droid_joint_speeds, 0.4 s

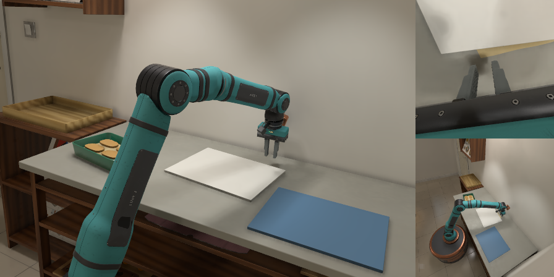R joints 20 20 85 3 67 -18, 832 -277 54, 14 0 -99, 6 100 1, 25. Camera -574 -574 600, 87 35 -33, 40 -92 7

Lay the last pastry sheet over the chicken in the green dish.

[0.00, 0.01, 0.09, -0.02, -0.11, 0.00, 0.78]
